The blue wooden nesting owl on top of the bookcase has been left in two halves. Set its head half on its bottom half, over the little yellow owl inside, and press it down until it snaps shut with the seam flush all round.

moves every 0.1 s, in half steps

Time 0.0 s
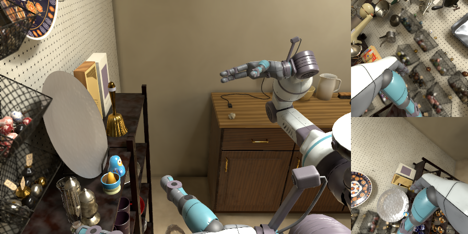C528 R553587492420504441445533577119t521486652i530630654m506630655e629664573 L484576321429509569570498572119t521513652i530370654m506370654e575667249

hold
Ri499500500m500498500
Ri497500500m500476498
Ri494500500m501446482
Ri493500499m502434454
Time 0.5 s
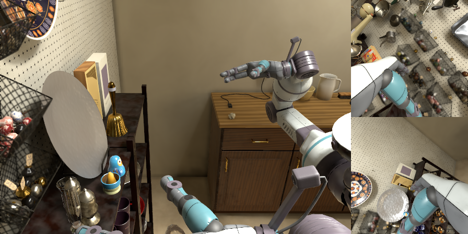C528 R553587492420504440445533577108t521486652i527630653m506601650e629664573 L484576321429509569570498572119t521513652i530370654m506370654e575667249

Rm502453449
Rm502481464
Rm501495486
Rm500499492
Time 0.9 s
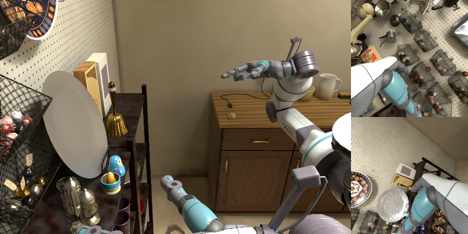C528 R553587492420504440445533577083t521486652i522626654m508555599e629664573 L484576321429509569570498572119t521513652i530370654m506370654e575667249

hold
Rm500500496
Re487504499
hold
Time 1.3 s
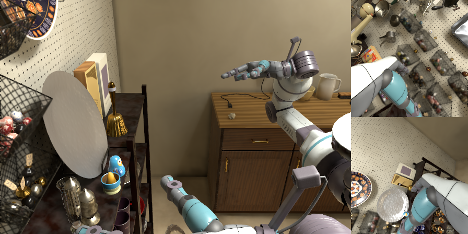C528 R553587492420504440445533577083t521486652i522626654m508554593e628664573 L484576321429509569570499572119t521513652i530370654m506370654e575667249

Re479504497
Re477506497 L500500500
Re477506497
Re474506496
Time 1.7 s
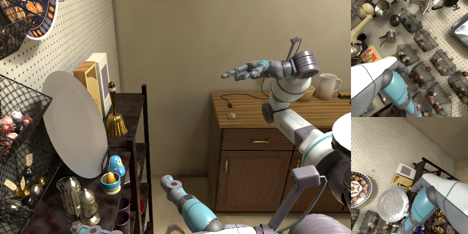C528 R553588492420504440445533577083t521486652i522626654m508554593e624665572 L484576321429509569570499572119t521513652i530370654m506370654e575667249

Re470506495
Re470506495
Re468506493
Re470506495
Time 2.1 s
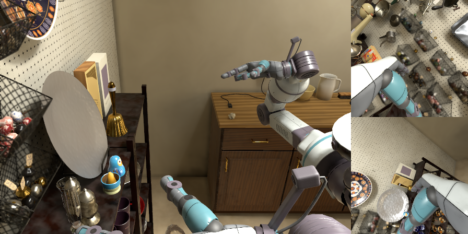C528 R553588492420504440445533577083t521486652i522626654m508554593e618667571 L484576321429509569570498572119t521513652i530370654m506370654e575667249

Re465506492
Re461508491
Re458506489
Re456506488
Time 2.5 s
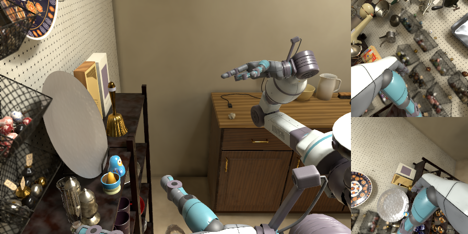C528 R553588492420504440445533577083t521486652i522626654m508554593e610668569 L484576321429509569570499572119t521513652i530370654m506370654e575667249

Re454506486
Re451506485
R498500498t500502501i499498501e456504486
R484504491503502497500t500505501i499494500e496490501
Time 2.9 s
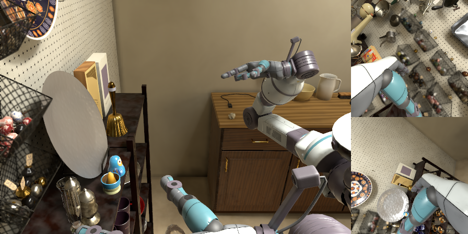C528 R553588492420504440445533577083t521487652i522625654m508554593e600669566 L484576321429509569570498572119t521513652i530370654m506370654e575667249

R467510481507502494500t500508501i500491500e527476512
R454514471510502490500t500510501i500491500
R445518465511502487500t500511501i500491500
R448516469511502487500i500490500e553430519
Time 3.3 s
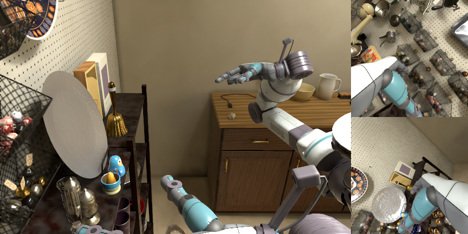C528 R544591486419514442448531580064t522499655i521613655m508554593e608660569 L484576321429509569570499572119t521513652i530370654m506370654e575667249

R457514475510502490500t500505499i500489500e516448507
R463510480508502492500t500507499i500489500e467466489
R463510480508502492500t500509499i500495500e433480478
R460510478510502490500t500510500i500495500 L498502500
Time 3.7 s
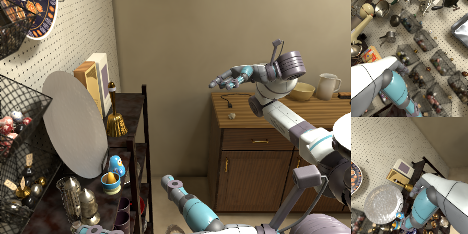C528 R535594481420524445452529583049t522508653i521600655m508554593e604652568 L484576321429509569570499572119t521513652i530370654m506370654e575667249

R446512469515504486500t500510500i500496500
R430516456520506481500t500503500e379464446
R423516450522506479500t500499500i500499500e411438453 Le503498497
R428516453522506479500t500501500i500499500e456420467
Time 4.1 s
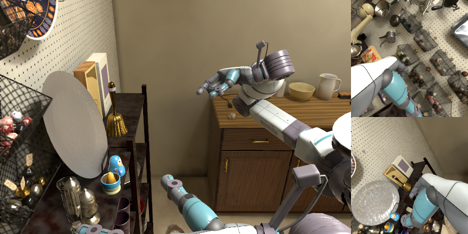C528 R522598473422541452458523588041t522514653i521597655m508554593e583644559 L484576321429509569570498572119t521513652i530370654m506370654e576667249

R438514461520506479500t500505500e475414473
R438512461520506479500e479410472 L504496501
R431516458522506479500t501515498i502485498m500500498e475410465
R424520454523506476500t499500500i499500500m500501500e471406453
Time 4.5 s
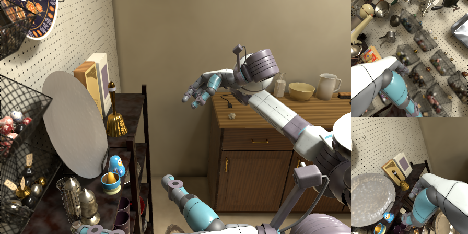C528 R508602464429560463465515593031t522521653i522593654m508554592e577626552 L485575321429509569570499572119t521513652i530370654m506370654e576667248

R417522451525506474500t499498500i499504500m500500501e467404444
R415524450525506474500m500500501e462406433
R415526450525506476500e455414422
R412530448525508476500e449424413
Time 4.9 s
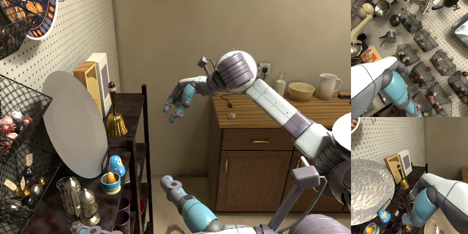C528 R491608454441578480471503596035t521520653i521596654m508554593e569606537 L484576321429509569570499572119t521513652i530370654m506370654e576667248

R408536447525506476500e446436406
R406542450523506476500e444452406
R412544455520506481500e444468408
R423542460515504486500e450486423
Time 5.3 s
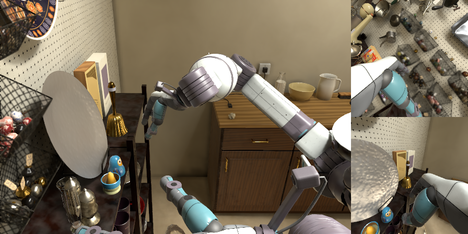C528 R473616444455589497475491597035t521520653i521597654m508554593e557595517 L484576321429509569570498572119t521513652i530370654m506370654e576667248

R435540468510502491500
R450534477
R459532483500500500500
R471524490
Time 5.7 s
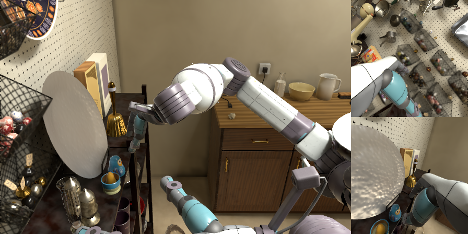C528 R461624439459591502476487596035t521520653i521597654m508554593e549596507 L484576321429509569570498572119t521513652i530370654m506370654e576667248

R482516492
R491508496
hold
R500500500
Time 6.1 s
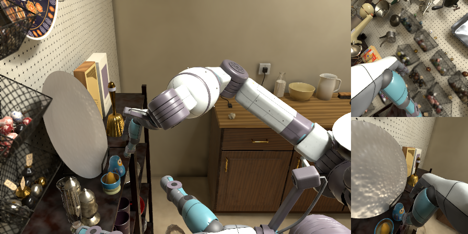C528 R459626438459591502476487596035t521520653i521597654m508554593e548597505 L484576321429509569570498572119t521513652i530370654m506370654e576667248

hold
hold
R495514507494496501500
R488530519489490505500
R482546531484484510500
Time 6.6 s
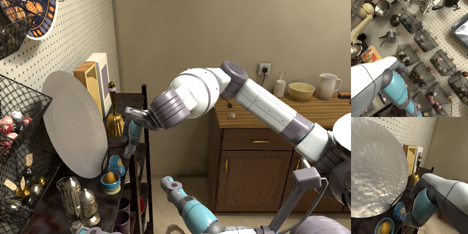C528 R457629439458591497473490596035t521520653i521597654m508554593e549600509 L484576321429509570570498572119t521513652i530370654m506370654e576667248

R479552532478480513500
R476558522482484510500
R473556508487490507500
R474548494495494503500
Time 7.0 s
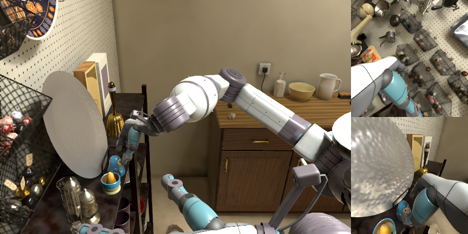C528 R452640443452586482463500593035t521520653i521597654m508554593e551610521 L484576322429509569570499572119t521513652i530370654m506370654e576667248

R477540491 L499502496
R484528493e492506494 L500500498
R491520498498500502500
R496508499
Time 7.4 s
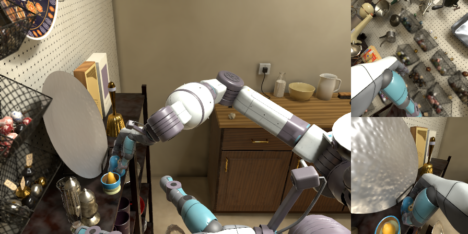C528 R448647442452585480462500593035t521520653i521597654m508554593e549613521 L484576321429509570570498572119t521513652i530370654m506370654e576667248

R498504500500500500500
R500500498
hold
hold
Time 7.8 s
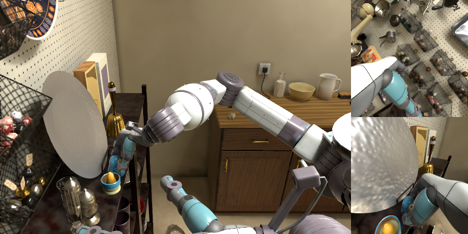C528 R448647441452585480462500593035t521520653i521597654m508554593e549613520 L484576321429509569570498572119t521513652i530370654m506370654e576667248

hold
Rt500503500i500497500
Rt500505500i500495500
Rt500505500
Rt500504500i500496500
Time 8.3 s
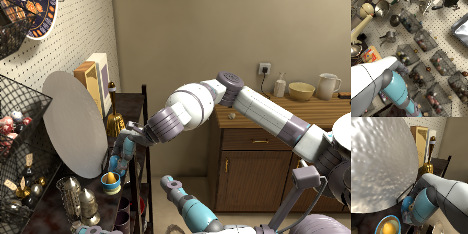C528 R448647441452585480462500593029t521524653i522593654m508554593e549613520 L484576321429509570570498572119t521513652i530370654m506370654e576667248

Rt500503500i500496500
Rt500503500i500496500
Rt500503500i500496500
Rt500503500i500496500
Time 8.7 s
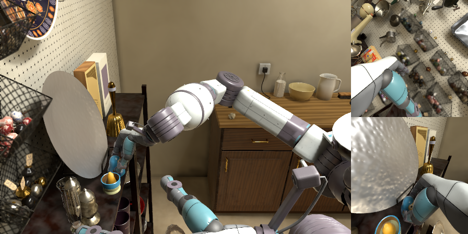C528 R448647441452585480462500593023t521527653i522588655m508554593e549613520 L484576321429509570570498572119t521513652i530370654m506370654e576667248

Rt500504500i500496500
Rt500501500i500498500
Rt501506499i501493499m500500498
Rt501511498i502488498m500499496
R500496500t501513497i502487497
R500484500t501515497i502486497m500500496
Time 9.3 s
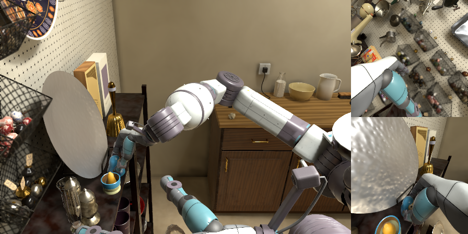C528 R448647442452585480462500593020t521529653i523586655m508553589e549613520 L484576321429509570570498572119t521513652i530370654m506370654e576667248

R500468500m500500496
R500452498m500500496
R500442492m500500496
R500436475
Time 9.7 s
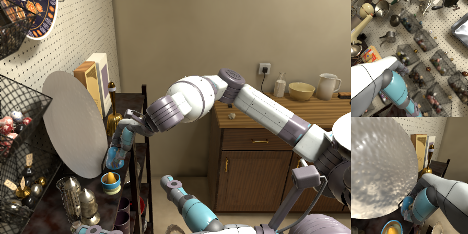C528 R448636440452585480462500593020t521529653i523586655m509554584e550609519 L484576321429509569570499572119t521513652i530370654m506370654e576667248

R499442461m500500496
R499460451
R498476447m500501497
R499490449e485482460
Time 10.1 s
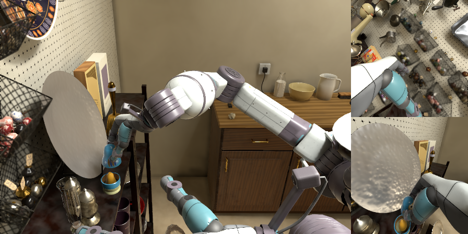C528 R448628430452586480462500593021t521529653i523586655m509554580e547604510 L484576321429509569570498572119t521513652i530370654m506370654e576667248

R500496457
R502500465m500501499
R500500471
R498500482
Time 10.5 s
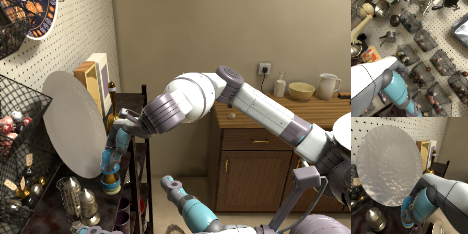C528 R448628423452585480462500593021t521529653i523586655m509556579e544602504 L484576321429509569570498572119t521513652i530370654m506370654e576667248

R499500488
hold
hold
hold
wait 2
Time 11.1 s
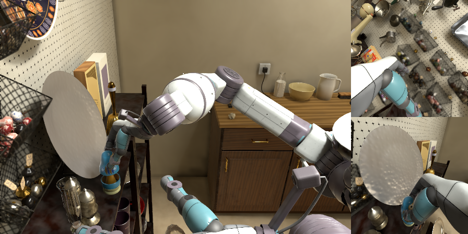C528 R448628422452585480462500593021t521529653i523586655m509556579e544602503 L484576321429509570570499572119t521513652i530370654m506370654e576667248

R500510500
R500520500498500500500
R500526500
R500526500
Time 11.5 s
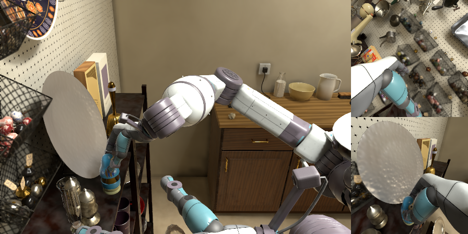C528 R448632422452585480462501593021t521529653i523586655m509556579e543604504 L484576321429509570570498572119t521513652i530370654m506370654e576667248

R502522500
R502520500
R500516500
R498512500t503515497
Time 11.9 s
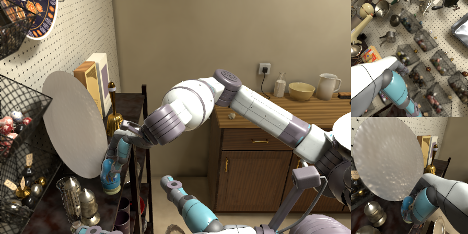C528 R448636421452585480462501593021t521529653i523586655m509556579e543606504 L484576321429509570570498572119t521513652i530370654m506370654e576667248

R498510500
R498510500
R498510500
R498510500500500498500
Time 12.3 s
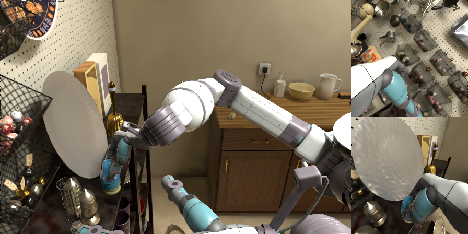C528 R448637422451585480462501593021t523529653i523586655m509556579e542606504 L484576321429509570570499572119t521513652i530370654m506370654e576667248

hold
hold
R496512499t500519496i502482496m500500501
R496516499t502533490i505468489m500500502
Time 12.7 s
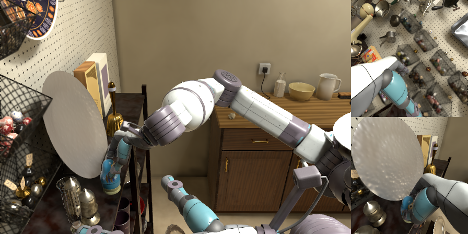C528 R448637422452585479462501593021t523529653i523586655m509556579e542606504 L484576321429509570570499572119t521513652i530370654m506370654e576667248

R496520499t504546482i508456481m500500501
R494524501
R492530502m500500499
R492534502t503546482i508456481
